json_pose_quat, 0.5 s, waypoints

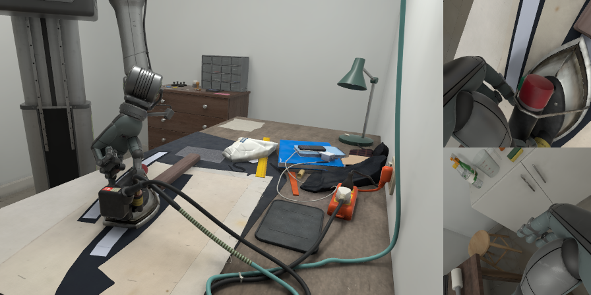R 595 -556 310, 78 49 -39, 33 -85 -41, 114, tips 18 -13 147, 25 124 148, 5 125 149, -15 125 145, -33 123 122. L 509 237 76, 66 3 -75, 53 68 50, 36, tips 19 -19 148, 18 -92 149, 7 -54 75, -12 -51 66, -26 -50 61. Camera 1166 246 375, -90 31 -30, 31 95 4
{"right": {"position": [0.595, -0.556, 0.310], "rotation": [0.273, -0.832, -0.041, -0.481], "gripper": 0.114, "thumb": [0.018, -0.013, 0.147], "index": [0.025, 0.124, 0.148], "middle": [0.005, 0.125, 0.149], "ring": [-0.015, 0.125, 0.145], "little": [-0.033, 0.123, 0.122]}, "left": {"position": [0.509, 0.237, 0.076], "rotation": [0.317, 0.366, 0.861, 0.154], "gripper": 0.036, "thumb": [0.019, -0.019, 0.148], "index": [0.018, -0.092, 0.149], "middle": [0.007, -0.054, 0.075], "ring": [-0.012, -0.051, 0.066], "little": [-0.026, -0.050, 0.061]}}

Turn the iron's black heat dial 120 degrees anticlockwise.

{"right": {"position": [0.595, -0.555, 0.311], "rotation": [0.272, -0.832, -0.041, -0.481]}, "left": {"position": [0.514, 0.238, 0.076], "rotation": [0.310, 0.320, 0.876, 0.185], "gripper": 0.018, "thumb": [0.016, -0.031, 0.146], "index": [0.019, -0.081, 0.147], "middle": [0.008, -0.053, 0.076], "ring": [-0.012, -0.052, 0.066]}}
